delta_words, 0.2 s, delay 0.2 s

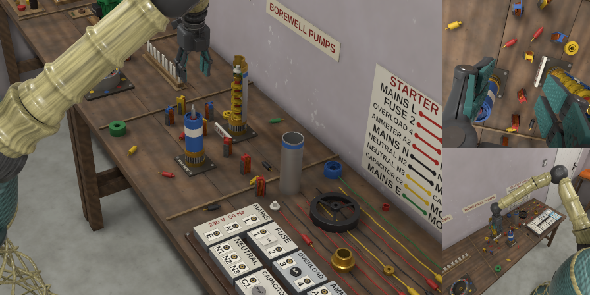R -87 992 1720, -4 100 7, 89 0 46, 62. Base. Camera 1248, 0 59 80, 100 1 0

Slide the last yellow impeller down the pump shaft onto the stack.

R right 2 away 38 tipaway 2 cw 18 B500500500
